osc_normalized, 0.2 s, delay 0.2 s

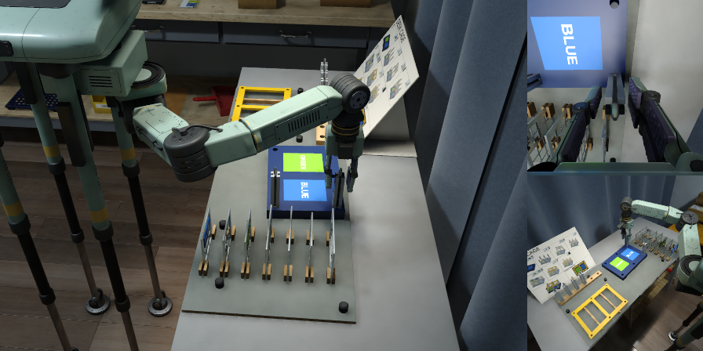R 736 -144 940, 0 0 -100, 100 5 0, 38. Base. Camera 636 -1171 1767, -6 78 -62, 100 8 0

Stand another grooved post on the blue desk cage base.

[-0.006, 0.055, 0.145, 0.000, 0.000, 0.000, 0.37, 0.000, 0.000, 0.000]
